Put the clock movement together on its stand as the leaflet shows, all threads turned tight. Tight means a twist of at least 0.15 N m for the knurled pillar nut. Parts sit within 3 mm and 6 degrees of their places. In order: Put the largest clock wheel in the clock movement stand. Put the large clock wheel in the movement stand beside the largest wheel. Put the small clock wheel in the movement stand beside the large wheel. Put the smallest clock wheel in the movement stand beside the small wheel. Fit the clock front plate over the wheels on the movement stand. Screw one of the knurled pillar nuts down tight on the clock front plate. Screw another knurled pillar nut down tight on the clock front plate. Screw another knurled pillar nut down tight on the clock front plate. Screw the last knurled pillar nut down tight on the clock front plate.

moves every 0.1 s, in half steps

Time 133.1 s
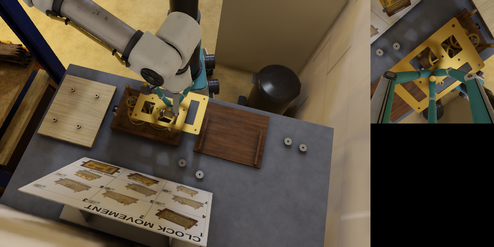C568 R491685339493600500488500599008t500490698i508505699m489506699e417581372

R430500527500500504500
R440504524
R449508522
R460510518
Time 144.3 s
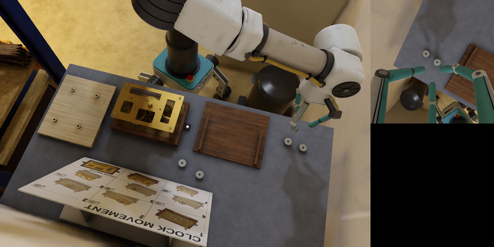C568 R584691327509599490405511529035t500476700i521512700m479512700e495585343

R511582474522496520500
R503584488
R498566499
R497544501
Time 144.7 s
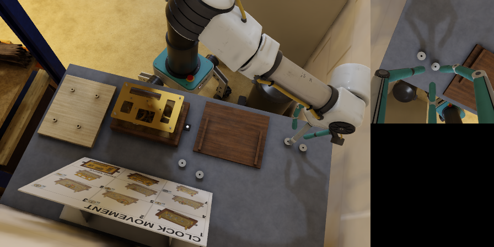C568 R585704324499600500404499528035t500476700i521512700m479512700e506597347

R498520504
hold
hold
hold
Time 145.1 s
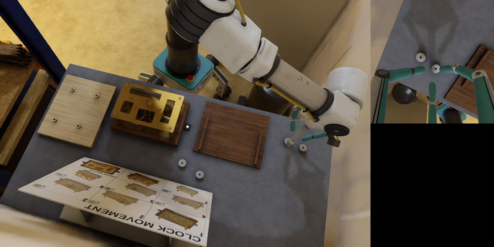C568 R585708324500600500404500528035t500476700i521512700m479512700e506599347

hold
R499498502
hold
R497500503
R492506503
R488514502
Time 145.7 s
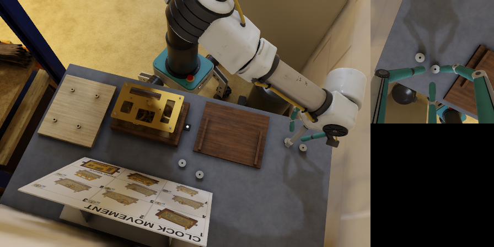C568 R584709324500600500404500528035t500476700i521512700m479512700e506599347

R487526501
R489532500
R493536501
R497534503
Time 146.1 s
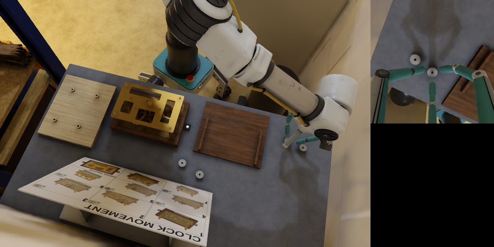C568 R583715323500600500404500528035t500476700i521512700m479512700e506602348

R498530504
R498522504t500505500i495497500m505497500
R500514504
R501506503t500505500i495497500
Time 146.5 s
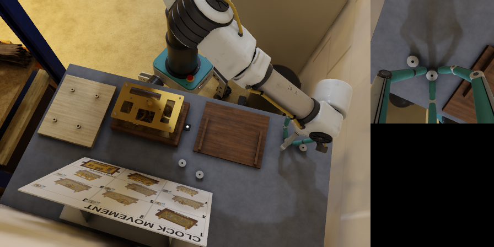C568 R582719323500600500404500528027t500480700i518510700m483510700e507605349

Rt500505500i495497500m505497500
Rt500505500i495497500
R498498504t500505500i495497500m505497500
Rt500503499i495497498m505497498
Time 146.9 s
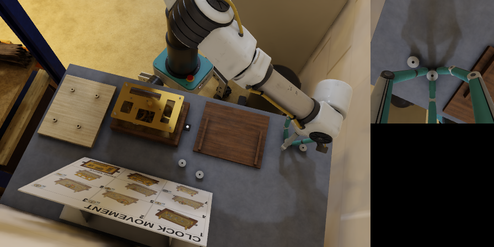C568 R583720323500600500404500528020t500484700i514508701m486509700e507606349

Rt500508497i489494495m511493495
Rt500512495i484491493m516490493
hold
R500488504i485491494m516491494
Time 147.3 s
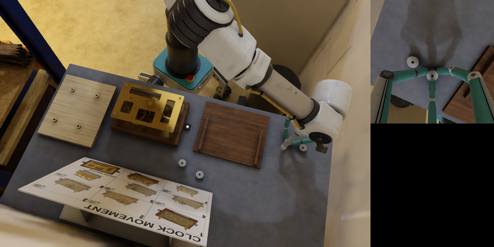C568 R583720323500600500404500528018t500485699i513508699m486508699e507606349

R500472504
R498442504
R499408502
R497382503
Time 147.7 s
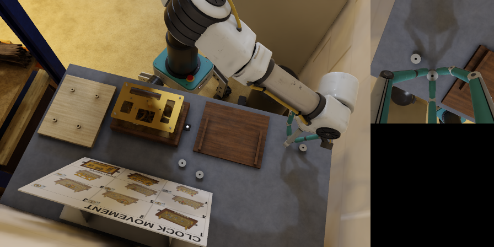C568 R583710323500600499404500528018t500485699i513508699m486508699e505601347

R493366506e467422480
R473378512495490496500
R442404523486476487500
R412436534473458482500
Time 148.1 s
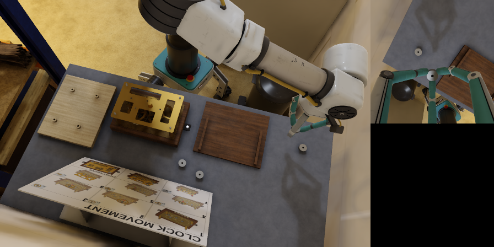C568 R579692324503600496403504523018t500485699i513508699m486508699e495587342

R396462541462442477500
R396482545454428480500
R402494547449418487500
R408500548444412498500
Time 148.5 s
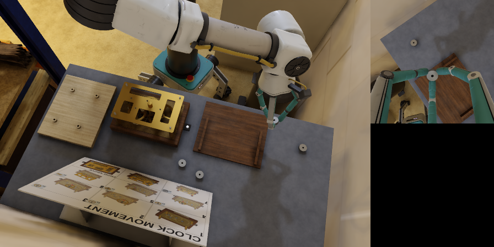C568 R561688329523594473404516475018t500485699i513508699m486508699e468580339

R411500545441406510500e392510509
R413500541443404521500e404514511
R415498536448402535500e407522515
R416498534455402544500e417518517
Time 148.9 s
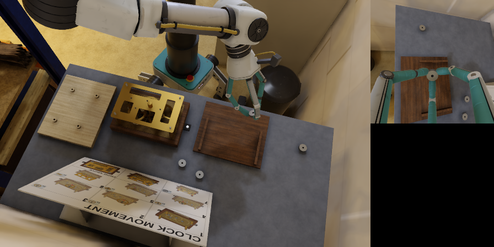C568 R546687335532586459434490426018t500485699i513508699m486508699e451581341

R417498532458402552500i485490494m517492494e418520519
R418498530465402557500e420516525
R418496530471402559500e419516527
R418496528482402562500
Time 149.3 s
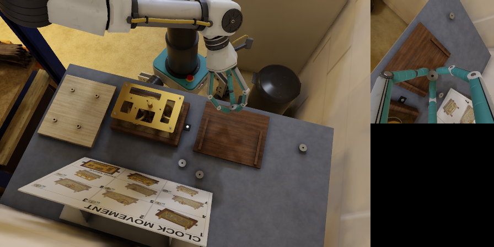C568 R534687339528586459484462409018t500485699i514508699m487509699e438584344

R419496527493402562500
R420494525507404561500m515490494
R418494524517406557500
R416496525528410551500
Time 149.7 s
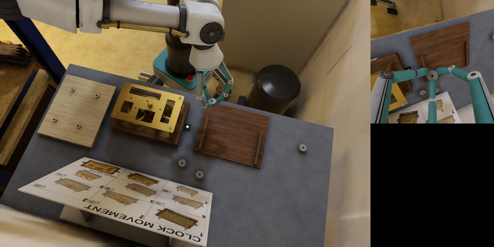C568 R517687344514596475555471422018t500485699i513507699m487508699e426585349

R410498527534418543500
R410500527536430533500
R415504527530446521500
R427510523521464513500
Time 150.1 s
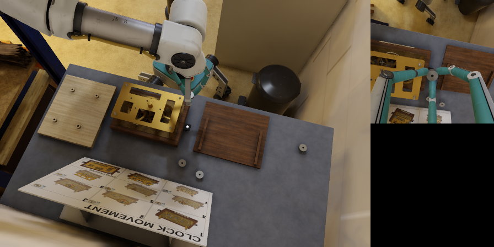C568 R501688349502600497584497446018t500485699i513508699m487508699e416588354

R449514518512482507500
R471512512505492504500
hold
Ri484492494
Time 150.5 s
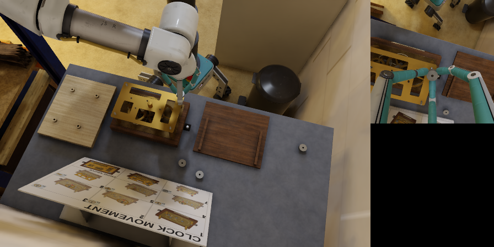C568 R496691351500600501587501451018t500485699i513508699m487508699e412589357

hold
R498498504
hold
R500500504t500510497i485490494m517492494
R499502506
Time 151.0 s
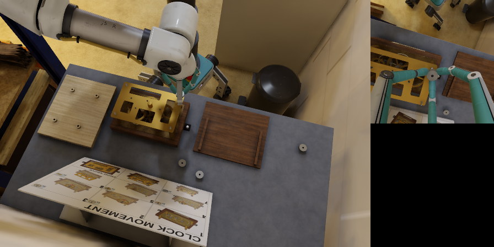C568 R495691351499600500587501451018t500485699i513508699m486508699e412589357

R499508506499500497500
R499512508
R497516507
R498516506i484492494m516490494
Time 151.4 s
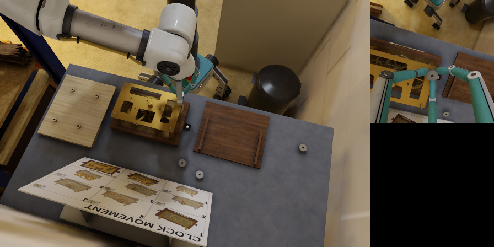C568 R495693352501600500587500451018t500485699i514507699m487509699e412589357

R500516504
R501514503
R501512503
R501508503
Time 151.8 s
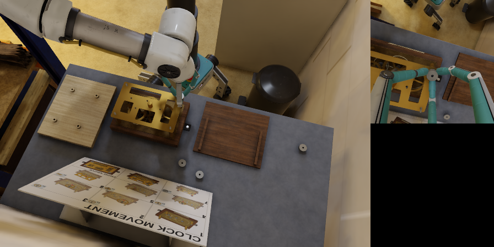C568 R495696352500600500587500451018t500485699i513508699m486508700e413589357

R500504504
hold
hold
R500500504500544500500
R500500504500588500500
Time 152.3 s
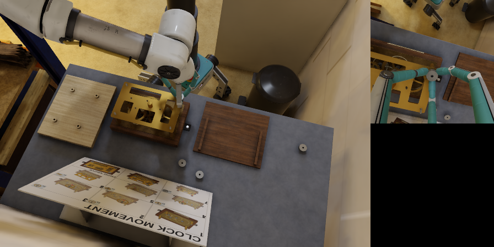C568 R495696352501600500585499447018t500485699i513508699m486508700e413589356

R500500504500624500500
R500500504500634500500
R500500504500638500500
R500500504500638500500
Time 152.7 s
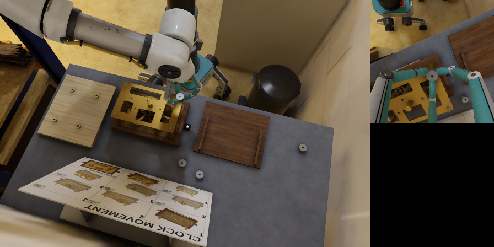C568 R495696352500600500527499404018t500485699i513508699m486508700e414589356

R500500504500638500500
R500500504500638500500
R500500504500638500500
R500500504500636500500
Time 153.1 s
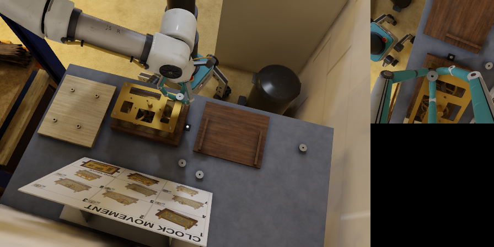C568 R495696352500600499449499414018t500485699i513508699m487509700e414589356

R500500504500636500500
R500500504500638500500
R500500504500638500500
R500500504500638500500
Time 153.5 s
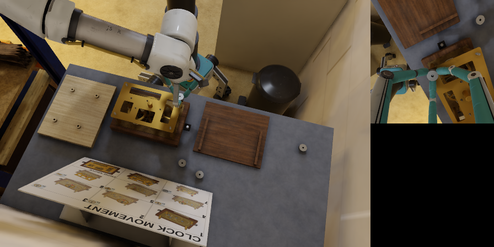C568 R495697352499600500403499477018t500485699i514508699m487509699e414588356

R500500504500638500500
R500500504500638500500
R500500504500638500500
R500500504500638500500
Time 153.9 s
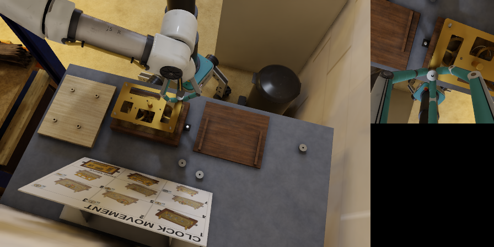C568 R495697352499600500416499554018t500485699i514507699m488509699e414588356

R500500504500638500500m514490493
R500500504500638500500
R500500504500638500500
R498500504500638500500i482493493m513490494e492504508
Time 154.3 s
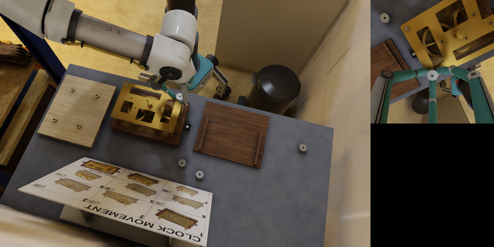C568 R495697352500600501481499598018t500484699i514507699m488508699e414588356

R498498504500638500500
R500498504500638500500
R500498504500638500500
R500500504500636500500
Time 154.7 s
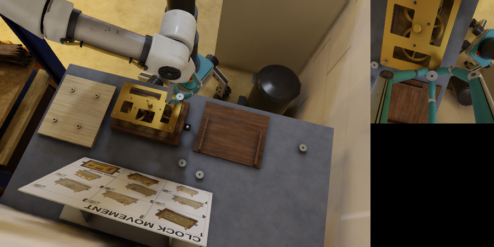C568 R495697352500600500558500582018t500484699i513507699m487507699e414589356

R500498504500636500500
R500498504500630500500t500508498i488495496m512493496
R500498504500594500500t500503499i496498499m504498499
R500500504500546500500t500499500i501500500m500501500
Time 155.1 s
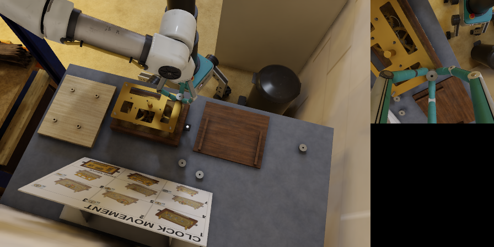C568 R495697352500600500598500521019t500484699i513508699m486507699e414589356

R500500504500476500500t500499500i502501500m499501500
R500500504500418500500t500498500i502501500
R501498503500378500500t500498500i502501500m499501500
R501496503500364500500t500497500i502501500m498501500
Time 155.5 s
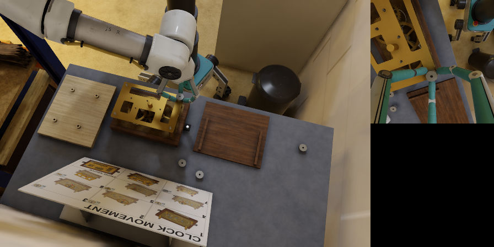C568 R495697352500600500591500542023t500481699i515508699m484509699e414589356

R499496502500360500500i502501500
R499498502500360500500i502501500
R499498502500360500500i502501500m499501500
R500498504500362500500
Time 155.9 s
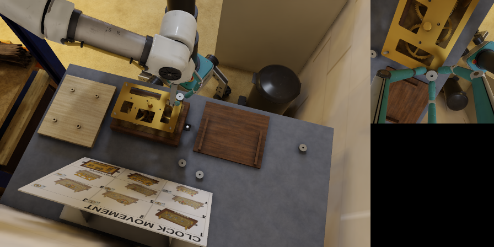C568 R495697352500600501521499598028t500479699i518510699m482510699e414589356

R501496503500362500500t500499500m499501500
R500498504500360500500
R499498502498360499500
R498498504498360499500
